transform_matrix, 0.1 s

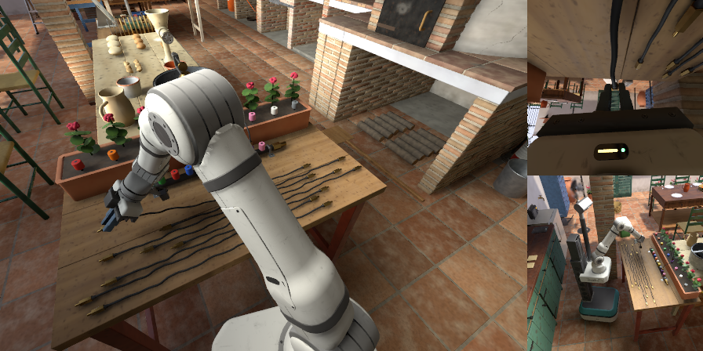R 463 467 880, -17 72 -68, -94 -32 -10, 13. Base. Camera 2 131 1446, 68 -16 -71, -23 -97 0
matrix: 0.292 -0.941 -0.172 0.463 -0.618 -0.323 0.717 0.467 -0.730 -0.104 -0.676 0.880; gripper: 0.013
base: 0.000 0.000 0.000

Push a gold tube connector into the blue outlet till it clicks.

matrix: 0.464 -0.875 -0.138 0.474 -0.658 -0.445 0.607 0.452 -0.593 -0.191 -0.782 0.912; gripper: 0.000
base: 0.000 0.000 -0.001
